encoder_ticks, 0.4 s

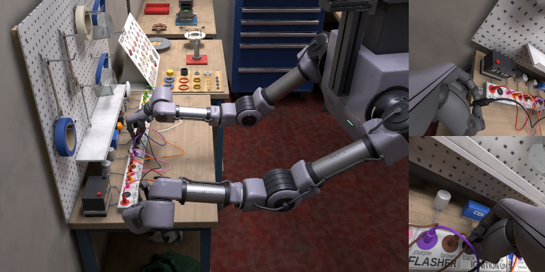R joints 36 15 60 -5 -60 29, 668 -463 54, 6 -1 -100, 84 -53 6, 2, tips 12 37 124, 21 53 126, 5 55 127, -12 43 55, -28 40 50. L joints 48 -9 51 39 -76 37, 674 -1 120, -29 -86 -42, -86 5 51, 1, tips 15 -35 108, 22 -56 109, 5 -45 63, -12 -43 56, -28 -40 51. Torso joints 523. Base. Camera 676 949 1000, -16 -81 -56, -98 19 0
2463,2216,2727,1988,1364,2376,2,12,37,124,21,53,126,5,55,127,-12,43,55,-28,40,50,2599,1947,2631,2488,1179,2470,1,15,-35,108,22,-56,109,5,-45,63,-12,-43,56,-28,-40,51,523,0,0,2048

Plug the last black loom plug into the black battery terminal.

2446,2209,2728,1987,1372,2383,0,22,84,95,19,25,111,5,28,109,-12,43,56,-28,40,51,2593,1949,2641,2487,1174,2472,0,17,-41,105,22,-50,107,5,-45,63,-12,-42,56,-28,-41,51,523,0,0,2048
